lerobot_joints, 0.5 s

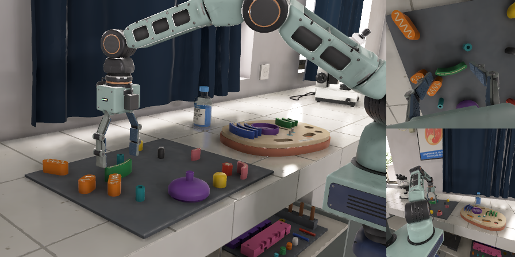R joints -45 53 -25 63 22 68 11, 570 336 62, 0 0 -100, 16 -99 0, 108. Torso joints 436. Base. Camera -204 952 400, 63 -73 -25, -75 -66 5
{"j1.pos": -44.6, "j2.pos": 53.2, "j3.pos": -25.1, "j4.pos": 62.7, "j5.pos": 21.6, "j6.pos": 68.2, "j7.pos": 11.3, "grip.pos": 78, "t1.pos": 436.3, "forward.pos": 0.0, "left.pos": 0.0, "turn_left.pos": 0.0}

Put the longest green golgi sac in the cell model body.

{"j1.pos": -44.5, "j2.pos": 54.1, "j3.pos": -24.7, "j4.pos": 64.0, "j5.pos": 21.9, "j6.pos": 66.0, "j7.pos": 11.4, "grip.pos": 78, "t1.pos": 436.3, "forward.pos": -0.2, "left.pos": 0.1, "turn_left.pos": 0.0}
